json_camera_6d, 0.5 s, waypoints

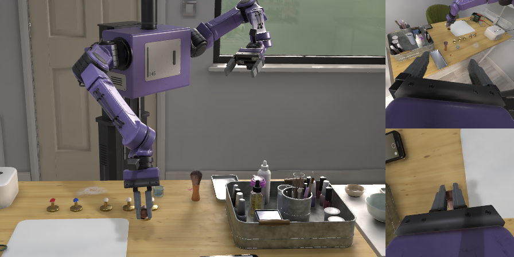R -131 232 1452, 8 99 -11, -100 7 -6, 18. L 171 -203 1938, -44 64 -63, -86 -10 50, 94. Camera 1483, 2 -95 -30
{"right": {"position": [-0.131, 0.232, 1.452], "rotation": [0.049, -0.111, -0.993, -0.996, 0.071, -0.057], "gripper": 0.018}, "left": {"position": [0.171, -0.203, 1.938], "rotation": [-0.258, -0.762, -0.593, -0.860, -0.099, 0.501], "gripper": 0.094}}

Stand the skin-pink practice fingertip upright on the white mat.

{"right": {"position": [-0.184, 0.220, 1.468], "rotation": [-0.496, -0.162, -0.853, -0.850, -0.109, 0.515], "gripper": 0.000}, "left": {"position": [0.172, -0.203, 1.938], "rotation": [-0.258, -0.762, -0.594, -0.860, -0.099, 0.500], "gripper": 0.094}}
